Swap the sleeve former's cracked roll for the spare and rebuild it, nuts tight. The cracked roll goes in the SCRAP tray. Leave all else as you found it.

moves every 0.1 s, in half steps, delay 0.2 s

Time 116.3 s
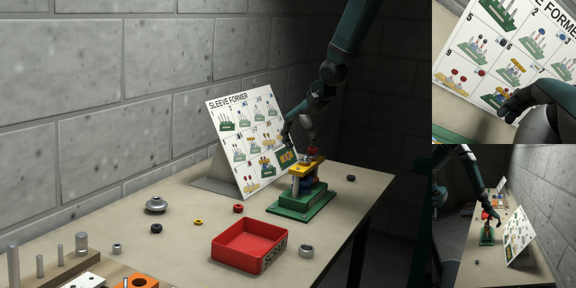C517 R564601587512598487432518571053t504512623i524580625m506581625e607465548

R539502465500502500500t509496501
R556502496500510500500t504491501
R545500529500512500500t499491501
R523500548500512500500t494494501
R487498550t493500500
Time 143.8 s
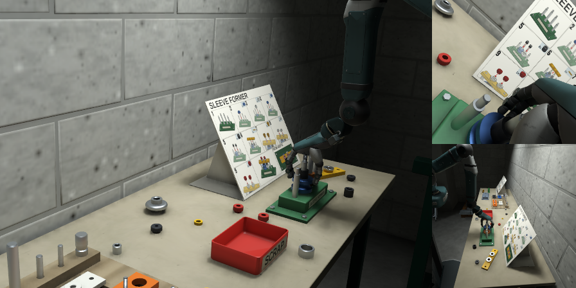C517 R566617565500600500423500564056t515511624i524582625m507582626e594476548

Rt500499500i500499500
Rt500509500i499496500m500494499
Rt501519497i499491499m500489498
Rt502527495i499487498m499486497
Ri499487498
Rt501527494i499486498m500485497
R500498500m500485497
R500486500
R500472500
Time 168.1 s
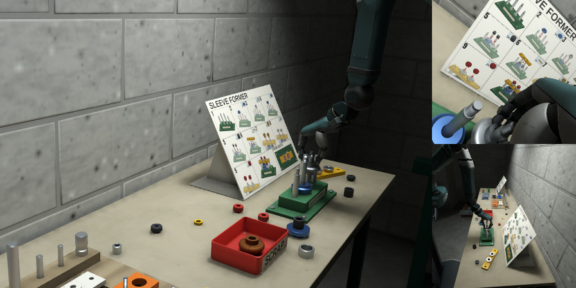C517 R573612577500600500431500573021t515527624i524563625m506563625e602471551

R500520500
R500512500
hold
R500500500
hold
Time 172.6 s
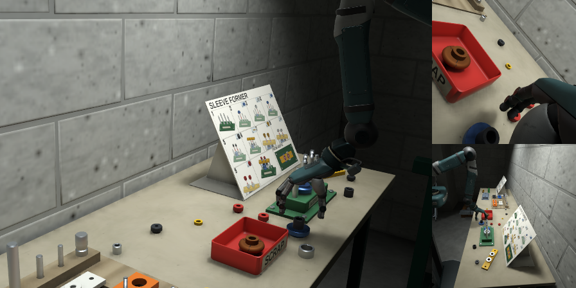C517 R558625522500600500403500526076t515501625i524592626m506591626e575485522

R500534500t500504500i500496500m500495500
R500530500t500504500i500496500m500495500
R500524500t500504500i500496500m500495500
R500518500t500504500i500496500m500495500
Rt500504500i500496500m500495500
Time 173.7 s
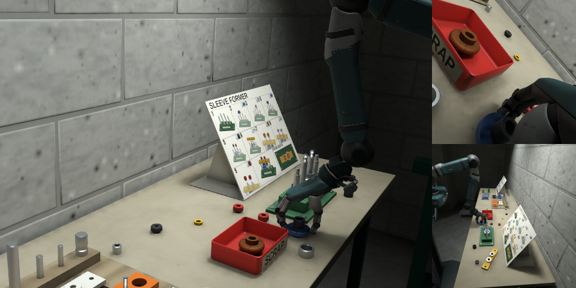C517 R558635523500600500403500526053t515513625i524581625m507581625e571495523

Rt501523496i499487499m500487497
Rt501525495i499486499m499487497
Rt502526494i499485498m499485497
R500498500
R500488500
R500474500
R502454501
R501434503
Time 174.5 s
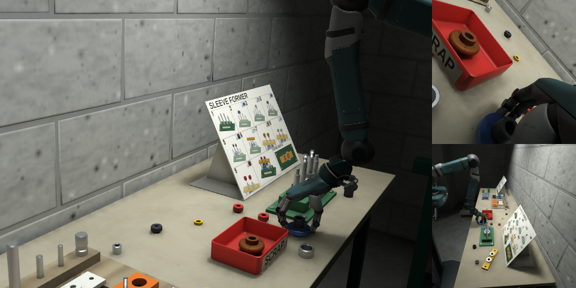C517 R558632522500600500403500526050t516514624i524579625m506580625e572493523

R500414507502502501500
R502400515500504500500
R503398530500508500500
R502402543500512500500
R499416557500516500500
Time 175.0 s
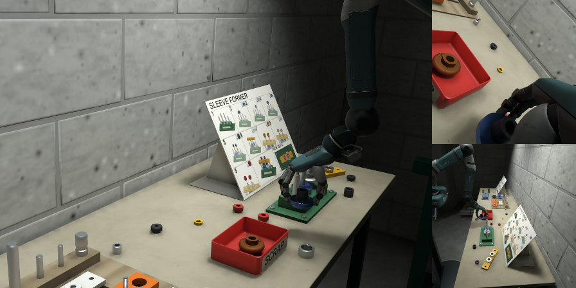C517 R558611526500600500404500529050t516514624i524579625m506580625e585470522

R496432565500518500500
R497450563500518500500
R503464562500516500500
R516472567501518498500
R529474577500522500500t501527495
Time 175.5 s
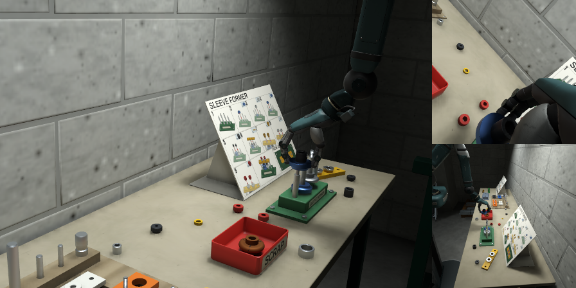C517 R558595541500600500410500543050t516514624i524579625m506580625e602456524

R534480576500522500500
R534488571500520500500
R527496567502518501500
R522504564502516501500
R515512549500512500500
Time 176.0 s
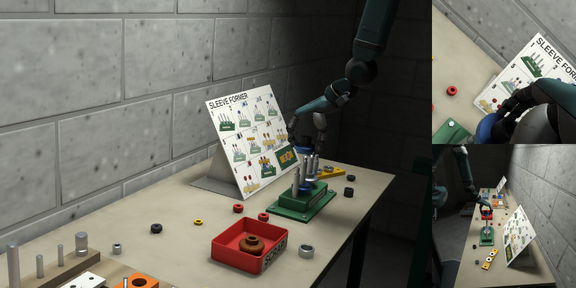C517 R564591559500600500419500559050t515514624i524579625m506579625e609453531

R509514528
R505510512500502500500
hold
hold
R502498501500500500500
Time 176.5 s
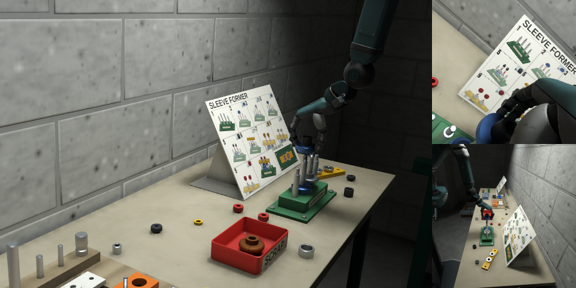C517 R566594566500600500423500564050t515514624i524579625m506579625e608456536

R502498501
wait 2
R500504500
R498514499
R498520499
R500524500
R501524498
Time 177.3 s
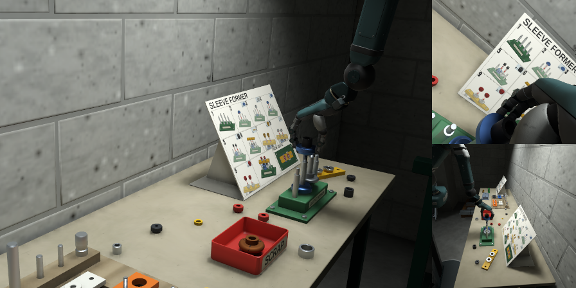C517 R566596566500600500423500564050t515514624i524579625m506579625e606458537

R501524498
R500530500
R500538500
R500546500
R500552500
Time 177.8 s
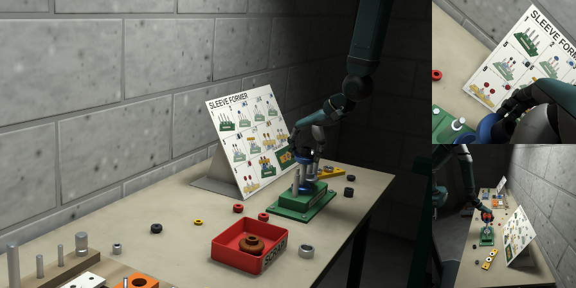C517 R566604566500600500423500564050t515514624i524579625m506579625e601465542

R500548500
R500536500i498486498m501487497
R500524500
R500516500
R500508500
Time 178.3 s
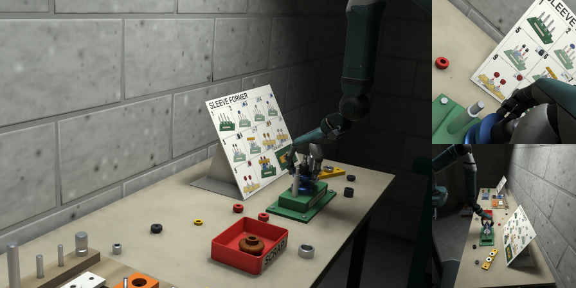C517 R566616566500600500423500564050t515514625i524578625m506579625e594475547

hold
hold
R500502500t501517497i499492499m500492498
Rt500503500i500499500m500499500
Rt500498500i500502500m500502500
R500498500t500497500i500504500m500504500
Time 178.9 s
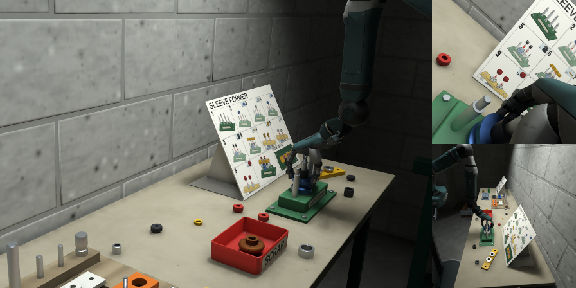C517 R566618566500600500423500564053t515512624i524579625m507580625e594477548

R501484498t500493500i500508500m500508500
R500466500t500490500i500510500m500509500
R503442499t500493500i500507500m500506500
R502424501t500498500i500503500
R500412500m499500500
R502414501
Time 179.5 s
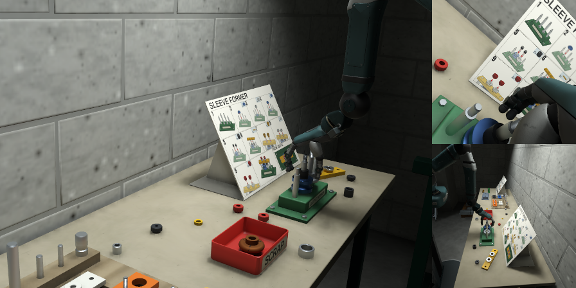C517 R566609566500600500423500564072t515503625i524590626m507590625e600466543

R510430503500502500500
R522450511498506499500
R537470524498512499500
R555486537500518500500
R564496549500522500500
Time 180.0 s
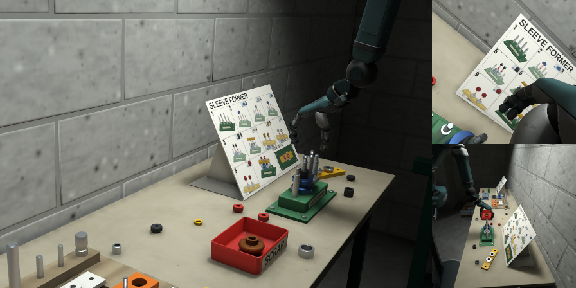C517 R568592566500600500424500565072t515503625i524590626m506590626e611454535

R570502558500524500500
R574512560501526498500
R577518555501526498500
R569522541500522500500
R561524527501518498500
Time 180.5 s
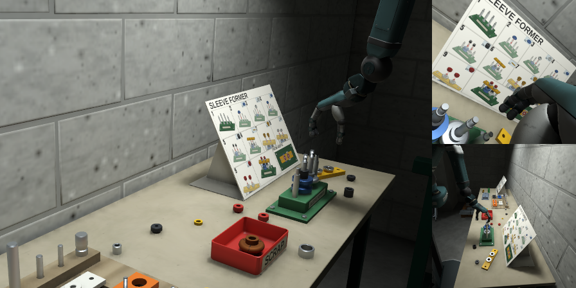C517 R585591580500600500440500580072t515503625i524590626m506590626e620454542

R562536518501516498500
R565550515501518498500
R561570515500518500500
R551584516500514500500
R534582513501508498500
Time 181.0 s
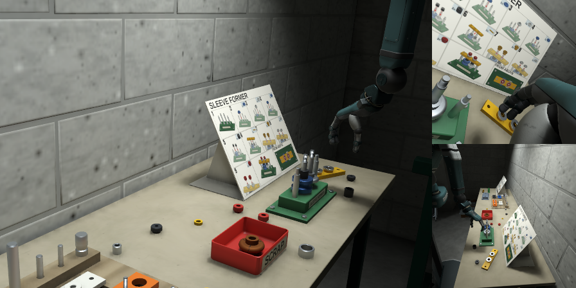C517 R601601586500600500455500589072t515503625i524590626m506590626e622462556

R519572507501504498500
R510554503
R505538503502502501500
R502520501
R500506500500500500500
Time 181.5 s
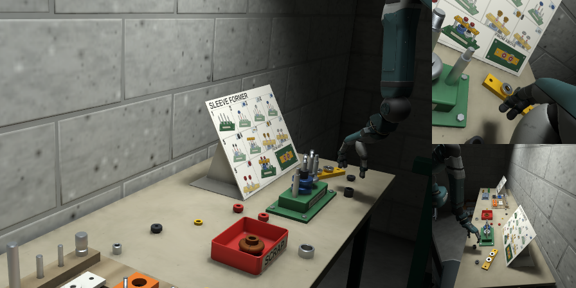C517 R607619588500600500460500592072t515503625i524590626m506590626e620479569

R501500498
hold
hold
hold
R500514500t500504500i500496500m500495500
